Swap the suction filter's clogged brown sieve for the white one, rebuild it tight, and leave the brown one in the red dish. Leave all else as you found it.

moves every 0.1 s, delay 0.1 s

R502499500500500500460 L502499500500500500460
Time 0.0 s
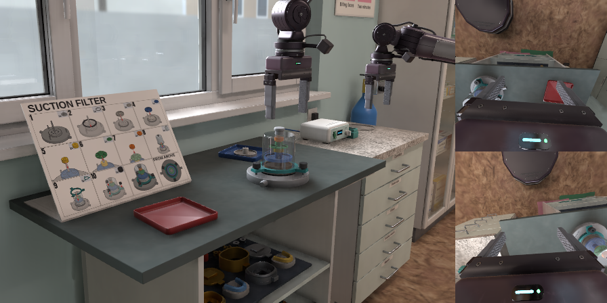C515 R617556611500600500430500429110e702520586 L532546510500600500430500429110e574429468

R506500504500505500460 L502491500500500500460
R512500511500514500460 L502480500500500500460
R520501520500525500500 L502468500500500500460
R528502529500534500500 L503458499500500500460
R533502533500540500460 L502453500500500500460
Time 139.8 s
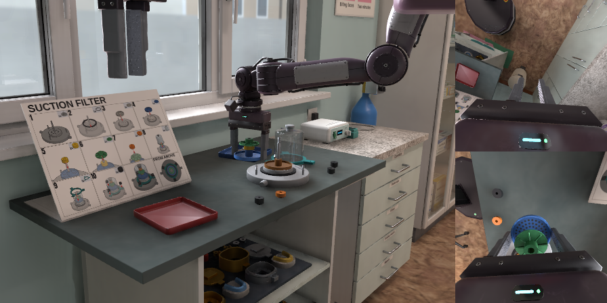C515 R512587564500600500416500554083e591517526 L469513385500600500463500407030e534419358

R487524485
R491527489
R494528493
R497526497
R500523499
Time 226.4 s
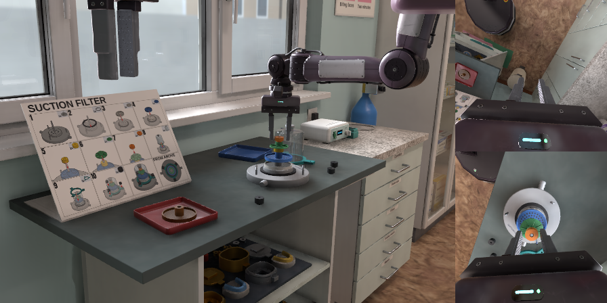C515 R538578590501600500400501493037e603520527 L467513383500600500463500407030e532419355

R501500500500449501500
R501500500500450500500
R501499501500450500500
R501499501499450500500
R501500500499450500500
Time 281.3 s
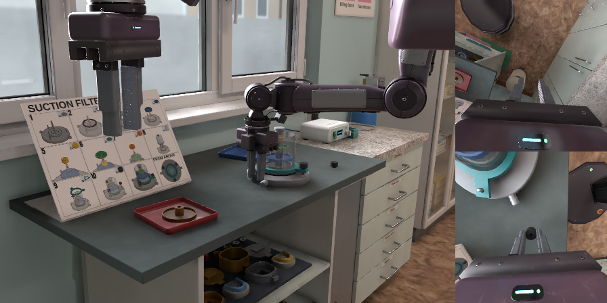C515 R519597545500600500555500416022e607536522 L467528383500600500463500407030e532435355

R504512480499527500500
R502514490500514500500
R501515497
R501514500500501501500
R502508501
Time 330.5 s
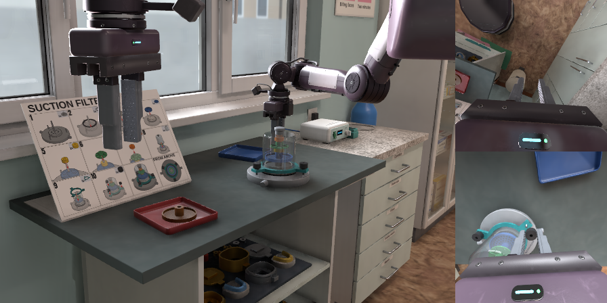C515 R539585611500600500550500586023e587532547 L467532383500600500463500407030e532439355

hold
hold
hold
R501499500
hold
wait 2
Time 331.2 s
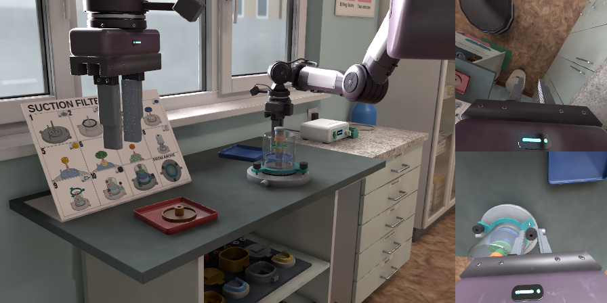C515 R539584611500600500547500588023e587531547 L467532383500600500463500407030e532439355

R498508499
R496516498500500499500
R499518499
R501516500
R502512500
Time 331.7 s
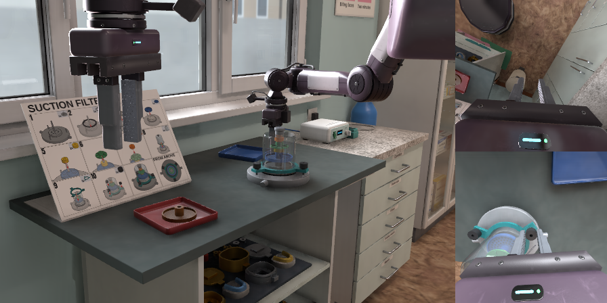C515 R537591610501600500547500588023e591531550 L467532383500600500463500407030e532439355

R502508500
R501503500
hold
R501500500
hold
R501500500500504500500
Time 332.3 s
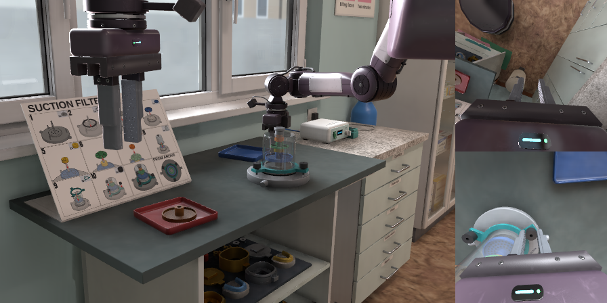C515 R538594610501600500547500588023e594531552 L467532383500600500463500407030e532439355

R501500500500522500500
R501500500501541500500
R501500501500549500500
R501500501500551500500
R501500501500551500500
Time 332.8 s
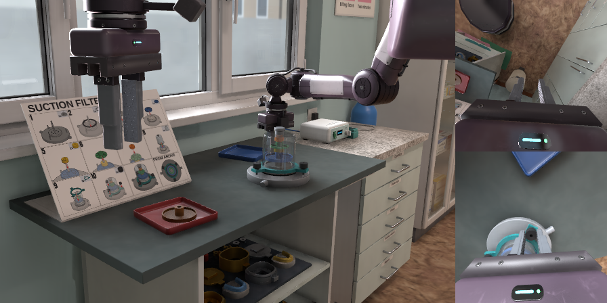C515 R538594610500600500590500544023e594533548 L467532383500600500463500407030e532439355

R501500501500551500500
R501500501500551500500
R501500501500551500500
R501500501500551500500
R501500501500551500500
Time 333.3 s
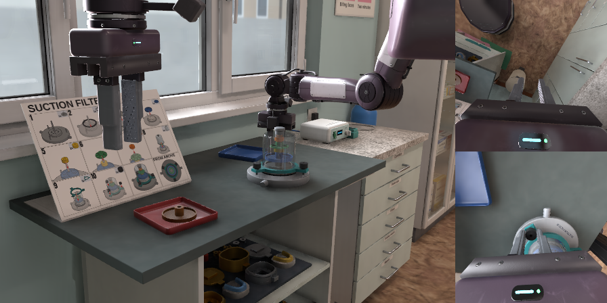C515 R538594610500600500586500449023e595535542 L467532383500600500463500407030e532439355

R501500501500551499500
R501500501500550499500
R501500501500550500500
R501500501500551500500
R501500501500551500500
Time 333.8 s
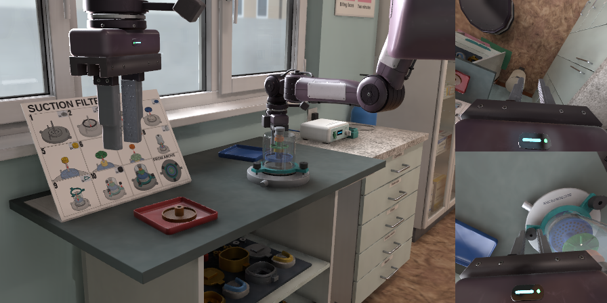C515 R538594610500600500505500400023e595536540 L467532383500600500463500407030e532439355

R501500501500550500500
R501500501500550500500
R501500501500551500500e490497503
R501500501500551500500
R501500501500551500500
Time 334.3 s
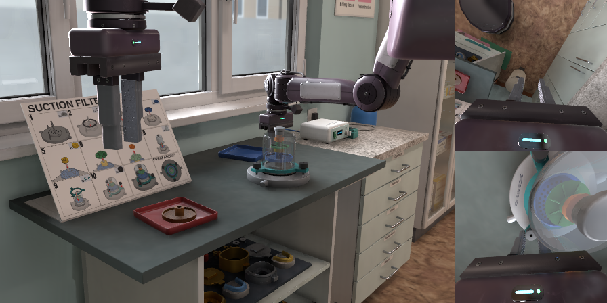C515 R538594610500600500414500449023e591535540 L467532383500600500463500407030e532439355

R501500501501550500500
R501500501501550500500
R501500501500551500500
R501500501500551500500e479491504
R501500501500550500500
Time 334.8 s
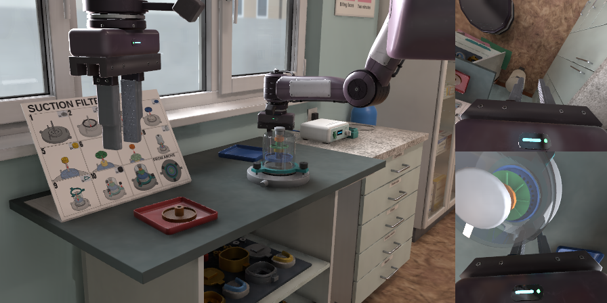C515 R538594610500600500406500535023e587533542 L467532383500600500463500407030e532439355

R501500500500550500500e482492502
R501500500500550500500e490495501
R501500500500551500500e496497500
R502500500500551500500e496497500
R502500500500550500500e497498501
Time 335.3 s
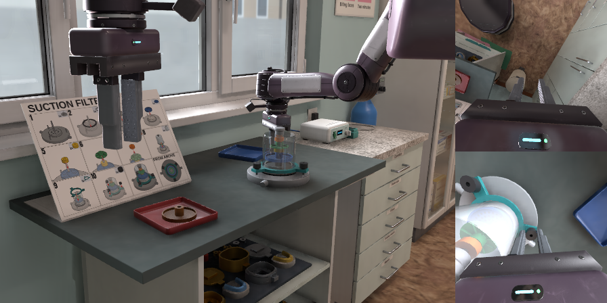C515 R537594610500600500477500597023e580530542 L467532383500600500463500407030e532439355

R501500500500550500500e499500501
R501500500500551500500e498499501
R501500500500551500500e497498501
R501500500500551500500e496498501
R501500500500550500500e497498501
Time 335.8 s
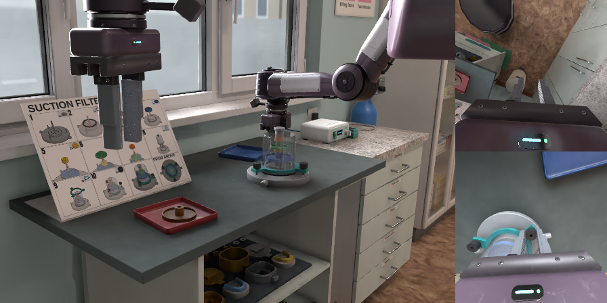C515 R537594610500600500568500573023e580530543 L467532383500600500463500407030e532439355

R501500500500547500500e496497501
R501500500500529500500
R501500500500509500500
hold
hold
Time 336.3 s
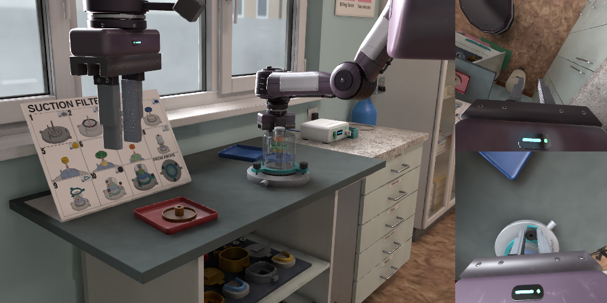C515 R538594610500600500597500526023e578529543 L467532383500600500463500407030e532439355

R501500500500500500514
R501500500500500500509
hold
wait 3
R501497501500487500500
R502492502500465500500
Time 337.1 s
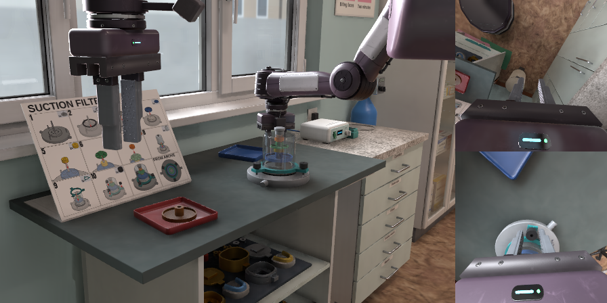C515 R537594610500600500596500529032e578529543 L467532383500600500463500407030e532439355

R502492504500451500500e521508505
R502495504500447500500
R502497502500446501500
R501498501500446501500
R501500500500447500500
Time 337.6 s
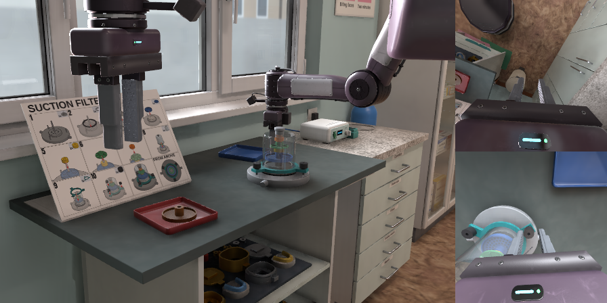C515 R538592612500600500531500595032e588533544 L467532383500600500463500407030e532439355

R501500500500447500500
R501500500499447501500
R501499501499446501500
R502500501500446501500
R501500500500447501500
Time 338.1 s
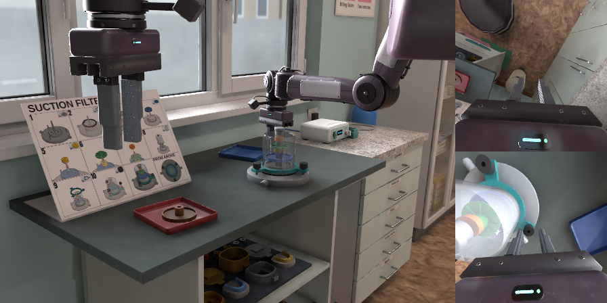C515 R538592612500600500426500567032e593535541 L467532383500600500463500407030e532439355

R501500500500447500500
R501499501500447500500
R501499501500446500500
R501499500500446500500
R502500500499447501500
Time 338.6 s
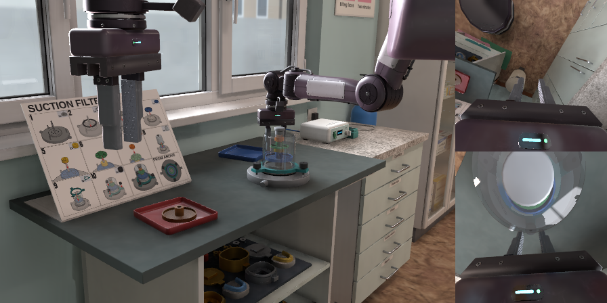C515 R537592612500600501402501479032e594536541 L467532383500600500463500407030e532439355

R502500500499447501500
R501500500500446500500
R501499500500446500500
R501499500500447500500
R500499500500447500500e496493514
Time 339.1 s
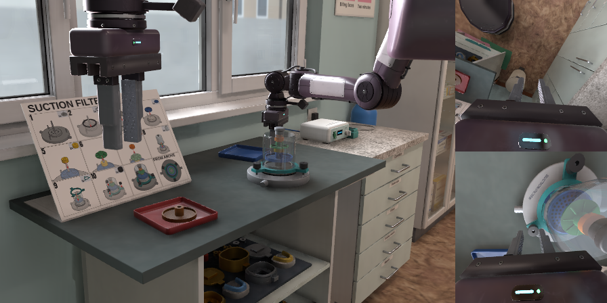C515 R538592611500600500469500405032e594535543 L467532383500600500463500407030e532439355

R501500501499446500500
R501500500499446501500
R501499500500447501500
R501499500500447500500
R501499499500446500500e499493516
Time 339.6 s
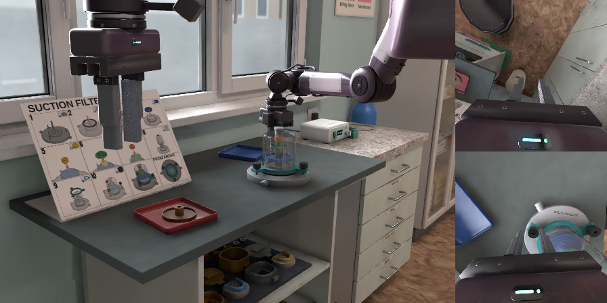C515 R538592612500600500574500433032e593531552 L467532383500600500463500407030e532439355

R502501498499446500500e500497507
R502504497499447500500e501499502
R501506497500447501500e505499505
R502506498500459500500e505498507
R502503499500481500500
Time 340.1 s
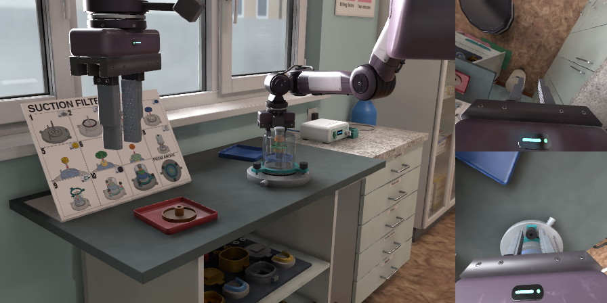C515 R538594610500600500599500517032e594530554 L467532383500600500463500407030e532439355

hold
hold
hold
R501499500500500500500
R501499500500500500480
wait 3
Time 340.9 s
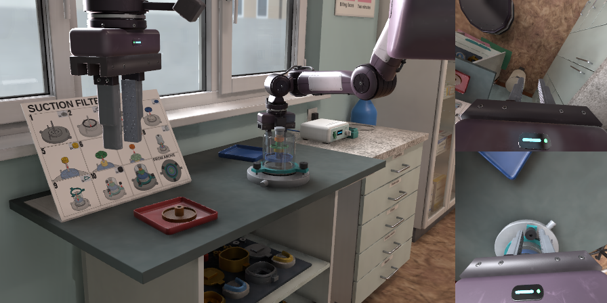C515 R538594610500600500596500526032e595530555 L467532383500600500463500407030e532439355

hold
hold
R501499500500503500500
R501499500500522500500
R501499500500541500500
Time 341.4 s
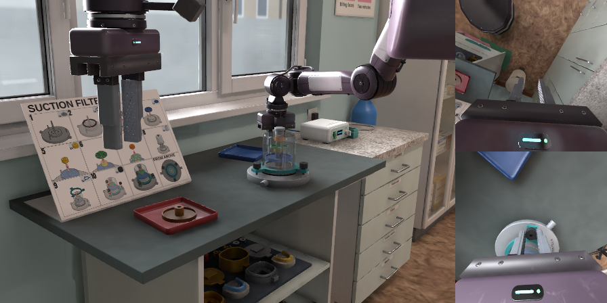C515 R538594610500600500597500524023e595530555 L467532383500600500463500407030e532439355

R501499500500549500500
R501499500500551500500
R501499500500551500500
R501500500500551500500
R501500500500551500500
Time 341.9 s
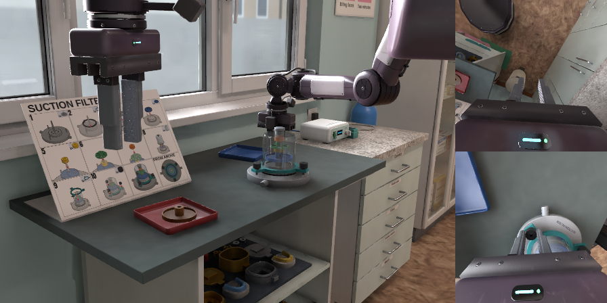C515 R538594610500600500579500439023e595534547 L467532383500600500463500407030e532439355

R501500500500550500500
R500500500500550500500
R500500500500550500500
R500500501500550501500
R500500501500550501500
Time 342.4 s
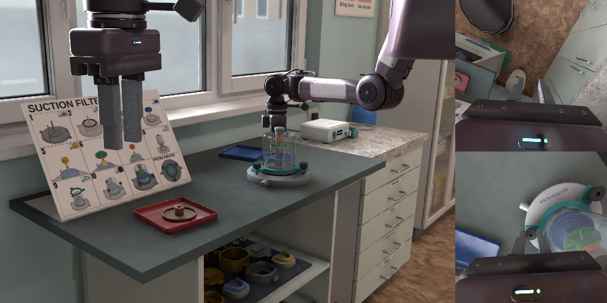C515 R538594610501600500493500400023e595536542 L467532383500600500463500407030e532439355

R500500501500551500500
R501500501500550500500
R501500501500550501500
R501500501500550500500
R501500501500550500500
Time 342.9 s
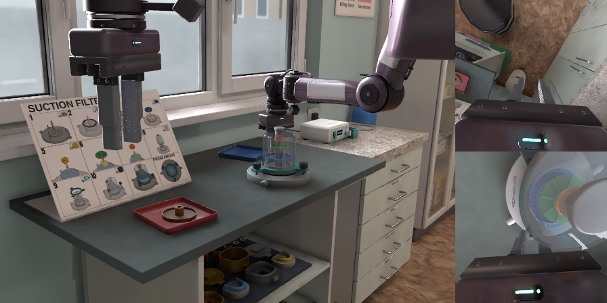C515 R538594610500600500413500450023e594536539 L467532383500600500463500407030e532439355

R501500501501550500500
R501500501501550500500
R501500501500551500500
R501500501500551500500
R501500501500550500500
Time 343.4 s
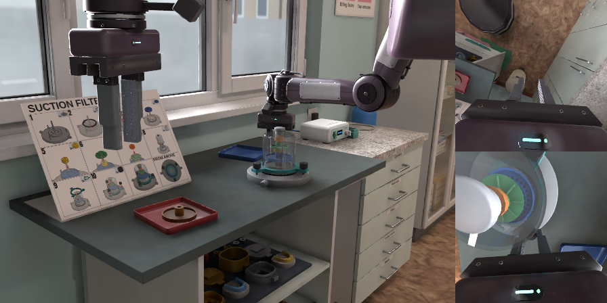C515 R538594610500600500411500545023e592535540 L467532383500600500463500407030e532439355

R502500501500550500500
R502500501500550500500
R502500501500550500500
R502500501500550500500
R502500500500550500500
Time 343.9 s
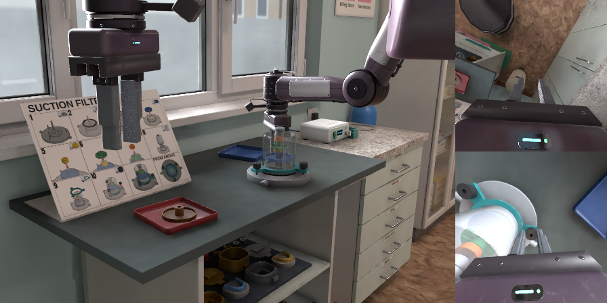C515 R538594610500600500497500600023e584532542 L467532383500600500463500407030e532439355

R501500500500550500500e483492502
R501500500500551500500e492496501
R501500500500551500500e497498501
R501500500500550500500e497498501
R501500500500546500500e496497501
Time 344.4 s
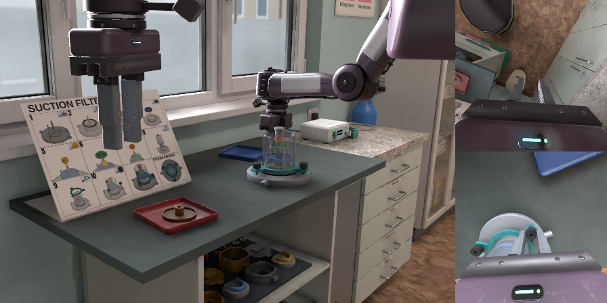C515 R538594610500600500576500565023e580530543 L467532383500600500463500407030e532439355

R501500500500529500500
hold
hold
R501499500500500500515
R501499500500500500509
hold
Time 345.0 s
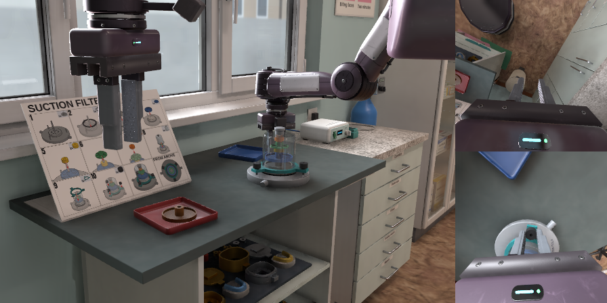C515 R538595610500600500597500526023e579529543 L467532383500600500463500407030e532439355

hold
hold
hold
R502499501500496500500
R502496502500477500500
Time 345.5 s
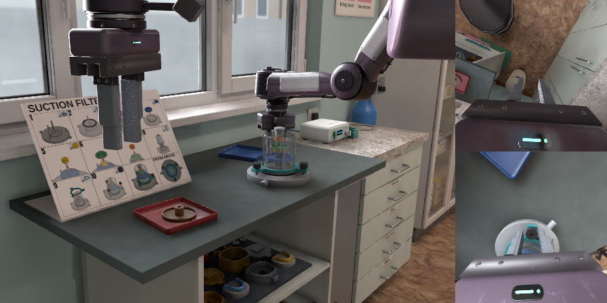C515 R538594610500600500596500529032e579530543 L467532383500600500463500407030e532439355

R502492503500456500500
R502493504500447500500
R501496503499446501500
R501498502499447501500
R501499500500447501500
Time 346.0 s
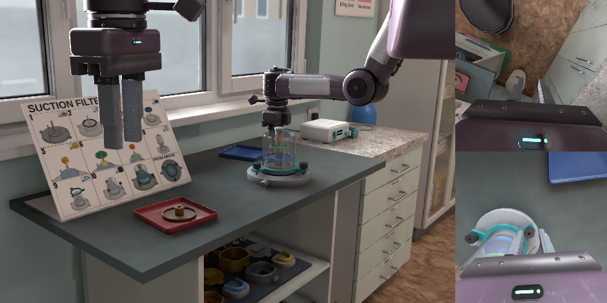C515 R538592612501600500531500595032e588533544 L467532383500600500463500407030e532439355

R501500500500446501500
R501500500500446501500
R501500500500447500500
R501499501500447500500
R502500501500447501500
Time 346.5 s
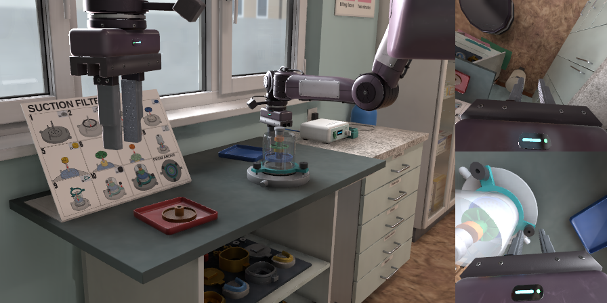C515 R538592611501600500442500581032e592535541 L467532383500600500463500407030e532439355

R501500500500447501500
R501500500500446500500
R501499501500446500500
R501499501499447501500
R501500500499447501500
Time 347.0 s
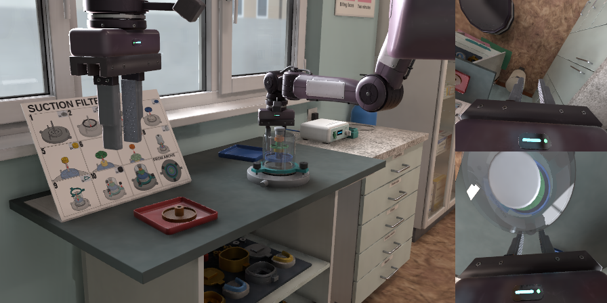C515 R538592612500600501401500490032e594536540 L467532383500600500463500407030e532439355

R501500500500446500500
R501500500500446500500
R501499500500447500500
R501500500500447500500e496496511
R501500500499447501500
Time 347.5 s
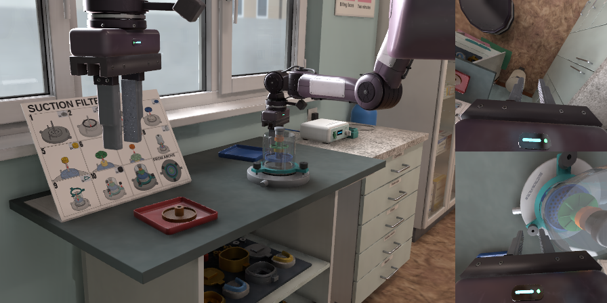C515 R538592611500600501469501405032e594535544 L467532383500600500463500407030e532439355

R501499501499447501500
R501499500500446500500
R501499500500446500500
R501500500500447500500
R501500500500447500500
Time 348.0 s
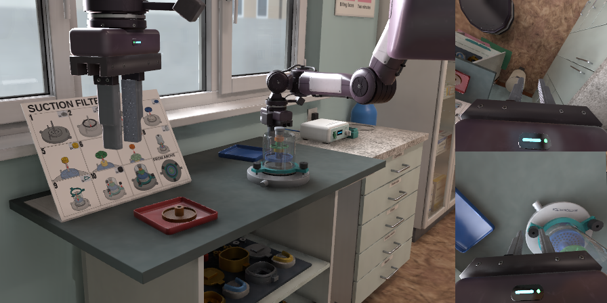C515 R538592611500600500559500419032e593532549 L467532383500600500463500407030e532439355

R502500499499447500500e500493513
R502501498499447500500e501497504
R501505497500446501500e503499503
R501507497500450501500e506499507
R502505498500470500500e503498506
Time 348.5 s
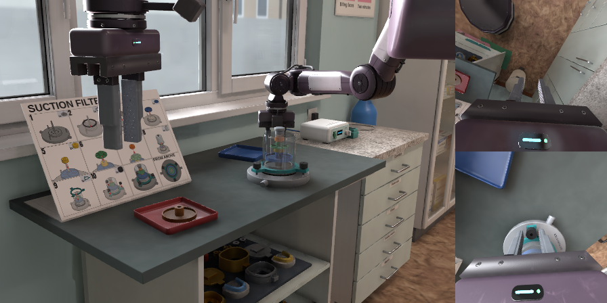C515 R538594611500600500600500509032e594530554 L467532383500600500463500407030e532439355

R501501499500490500500
hold
R501499500
R501499500500500500480
hold
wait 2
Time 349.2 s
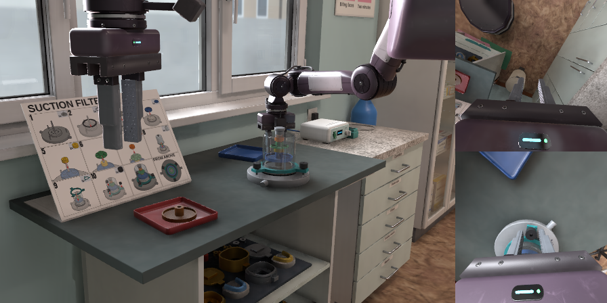C515 R538595610501600500596499527032e595530555 L467532383500600500463500407030e532439355

hold
hold
R501500500500504500500
R501500500500523500500
R501500500500542500500
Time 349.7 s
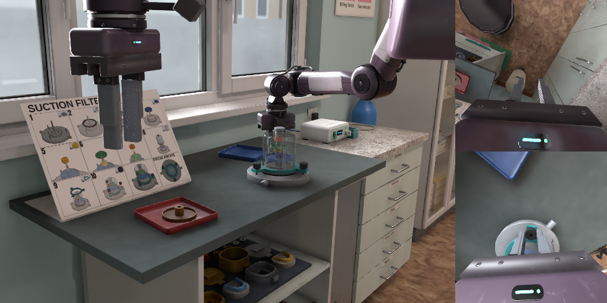C515 R538595610500600500599499511023e595531554 L467532383500600500463500407030e532439355

R501500500500550500500
R501500500500552500500
R501500500500552500500
R501500500500552500500
R500500500500551500500
